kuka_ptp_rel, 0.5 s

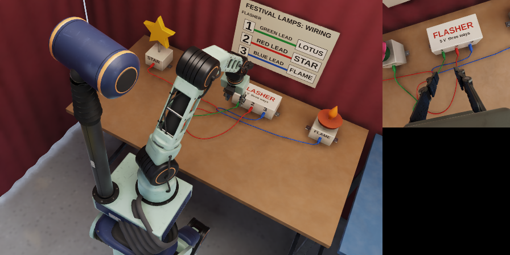R joints 27 16 22 114 -8 32 -1, 535 -58 134, 32 0 -95, 0 -100 0, 49. Torso joints 244. Base. Camera -525 -355 1273, 57 26 -78, 49 -87 7

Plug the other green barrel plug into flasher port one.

PTP_REL {A1 3.81, A2 -8.31, A3 1.73, A4 3.64, A5 6.47, A6 3.91, A7 -5.84}
GRIP(59.9)
